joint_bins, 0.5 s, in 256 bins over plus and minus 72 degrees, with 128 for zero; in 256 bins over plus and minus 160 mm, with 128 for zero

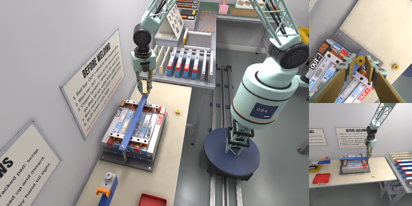R joints 74 41 105 0 34 -103, 240 -728 195, 0 0 -100, -49 87 0, 29. Torso joints 224. Camera 1043 -472 904, -70 -17 -70, -24 97 0

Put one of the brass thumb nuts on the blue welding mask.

128 129 128 128 127 128 0 128
